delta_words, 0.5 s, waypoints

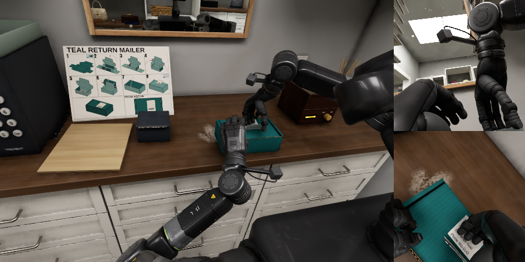R 231 385 600, 14 95 -29, -39 32 86, 73, tips 15 3 124, 21 92 125, 4 91 126, -12 91 122, -27 92 108. L 170 367 548, 32 30 90, 26 88 -39, 17, tips 15 -31 124, 21 -63 125, 4 -63 125, -13 -64 122, -28 -66 110. Base. Camera 485, 3 58 82, 100 -6 0

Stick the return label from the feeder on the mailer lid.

R right 1 down 13 near 1 tipnear 2 tipright 1 open 10t500500500i500514497m501503500r500499500l500501499 L left 50 up 18 away 2 tipnear 11 cw 5 tipleft 15 open 8t500504500i500496500m500496500r500496500l500496500 B500500500
